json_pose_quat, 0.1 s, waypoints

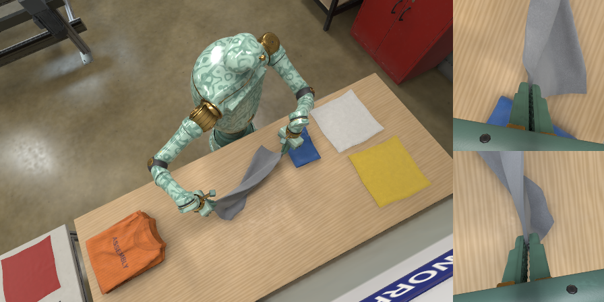R 305 -500 1000, 23 32 -92, 95 -27 14, 5. L 421 -90 1001, 4 -39 -92, -96 24 -14, 3. Base. Camera 562 -548 2189, -29 23 -93, 78 62 -9
{"right": {"position": [0.305, -0.500, 1.000], "rotation": [0.059, -0.774, -0.600, -0.193], "gripper": 0.005}, "left": {"position": [0.421, -0.090, 1.001], "rotation": [0.105, 0.593, -0.780, 0.169], "gripper": 0.003}, "base": [0.000, 0.000, 0.000]}

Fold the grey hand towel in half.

{"right": {"position": [0.317, -0.491, 1.000], "rotation": [0.058, -0.774, -0.601, -0.190], "gripper": 0.007}, "left": {"position": [0.426, -0.080, 1.001], "rotation": [0.105, 0.593, -0.781, 0.169], "gripper": 0.000}, "base": [-0.003, -0.003, -0.012]}
